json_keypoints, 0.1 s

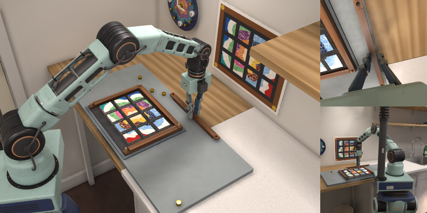R 582 286 45, 0 0 -100, 92 40 0, 19. Base. Camera 305 -756 1000, 11 75 -65, 99 -14 0
{"arm": {"points": [582.7, 286.1, 165.4, 564.6, 277.7, 45.4, 600.4, 293.4, 45.3]}, "base": [0.0, 0.0, 0.000]}

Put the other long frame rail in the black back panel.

{"arm": {"points": [582.5, 286.0, 170.4, 569.1, 279.7, 50.4, 595.9, 291.4, 50.3]}, "base": [-0.1, -0.3, 0.000]}
